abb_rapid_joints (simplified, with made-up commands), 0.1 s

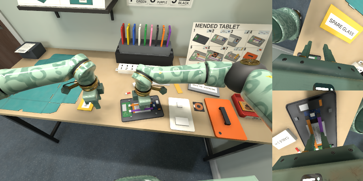R joints 84 20 -99 94 -133 92 135, 459 -57 24, 1 0 -100, -100 -8 -1, 22. L joints 84 37 -91 104 -134 100 131, 465 149 71, 1 -1 -100, 100 6 1, 40. Torso joints 305. Base. Head -4 52. Camera 154 -5 535, 62 -5 -78, -7 -100 0
T_ROB_R: MoveAbsJ [83.6,20.2,-98.8,93.9,-133.1,92.1,134.7], v10, fine, tool0;
T_ROB_R: g_MoveTo 21.9;
T_ROB_L: MoveAbsJ [84.2,36.9,-91.2,104.4,-134.4,99.7,131.3], v10, fine, tool0;
T_ROB_L: g_MoveTo 39.8;
Set_torso [305.5];
Set_base [0.0,0.0,0.0];
Set_head [-4.3,51.5];

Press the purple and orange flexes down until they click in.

T_ROB_R: MoveAbsJ [82.8,19.8,-99.0,92.8,-133.4,91.4,134.6], v50, fine, tool0;
T_ROB_R: g_MoveTo 21.8;
T_ROB_L: MoveAbsJ [84.2,36.8,-91.2,104.1,-134.3,99.6,131.1], v20, fine, tool0;
Set_head [-4.2,51.5];
